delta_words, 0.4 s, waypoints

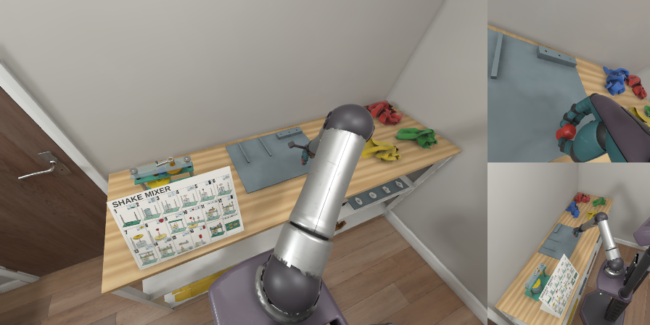R 312 764 677, 0 100 0, 30 0 96, 14, tips 15 31 124, 24 59 126, 7 61 125, -10 41 57, -22 41 52. Base. Camera 833, 0 75 66, 100 0 0

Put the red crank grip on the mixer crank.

R left 63 up 35 near 15 ccw 4 close 13t501510497i499494498m499496498r500501499l500500500 B500500500
